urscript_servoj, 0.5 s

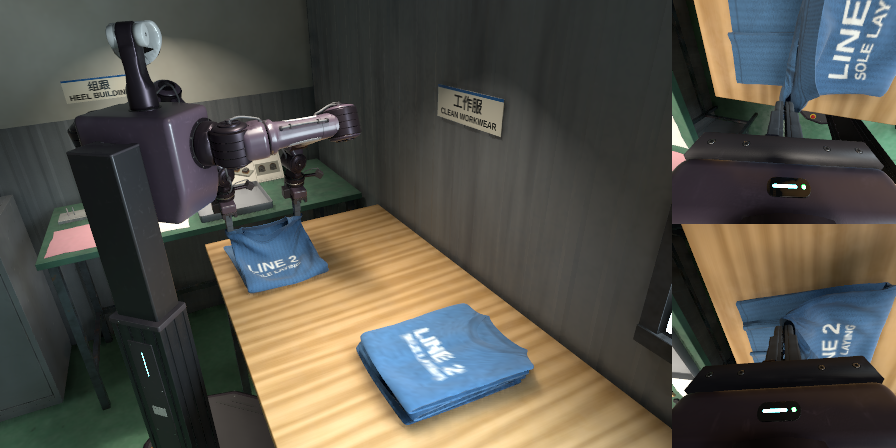R joints 93 48 -112 107 -61 -7 15, 477 -177 153, 13 11 -99, -73 -67 -17, 2. L joints 102 -3 -117 116 -69 -5 -21, 313 -2 155, 13 11 -99, -73 -67 -17, 2. Torso joints 826. Base. Camera -887 -863 842, 84 33 -44, 34 -94 -6
servoj([1.6270, 0.8361, -1.9524, 1.8655, -1.0640, -0.1135, 0.2548]) # right
rq_move(250) # right
servoj([1.7803, -0.0496, -2.0442, 2.0225, -1.2093, -0.0849, -0.3744]) # left
rq_move(250) # left
set_torso([0.826])
set_base([0.000, 0.000, 0.0000])

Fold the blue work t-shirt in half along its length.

servoj([1.6255, 0.8322, -1.9522, 1.8596, -1.0623, -0.1121, 0.2534]) # right
rq_move(253) # right
servoj([1.7806, -0.0476, -2.0466, 2.0203, -1.2080, -0.0849, -0.3790]) # left
rq_move(254) # left
set_base([0.008, 0.007, 0.0001])
